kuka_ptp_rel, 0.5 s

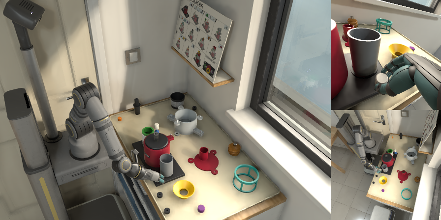R joints 73 21 0 127 85 39 -85, 301 -313 40, 40 36 -85, 65 -76 -2, 26, tips 13 20 104, 18 59 105, 3 58 105. Torso joints 494. Base. Camera -82 -1178 1177, 35 70 -62, 90 -45 0

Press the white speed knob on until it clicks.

PTP_REL {A1 -0.57, A2 -2.71, A3 -0.56, A4 -0.13, A5 -3.30, A6 0.46, A7 4.42}
GRIP(38.8)
SET_thumb({thumb_x -0.1, thumb_y -5.1, thumb_z 0.0})
SET_index({index_x 0.1, index_y 6.5, index_z 0.1})
SET_middle({middle_x 0.0, middle_y 6.2, middle_z 0.0})
